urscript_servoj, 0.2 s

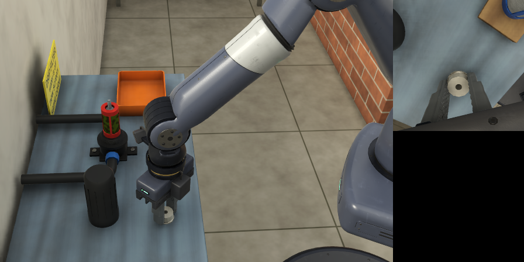R joints -34 53 80 0 46 -132, 475 282 838, 1 0 -100, -23 -97 0, 28. Torso joints 517. Camera 213 832 1569, 27 -71 -65, -92 -39 4
servoj([-0.5986, 0.9330, 1.3913, -0.0068, 0.8111, -2.3015])
rq_move(190)
set_torso([0.517])

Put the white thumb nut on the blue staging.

servoj([-0.5993, 0.9362, 1.3916, -0.0075, 0.8087, -2.3003])
rq_move(162)
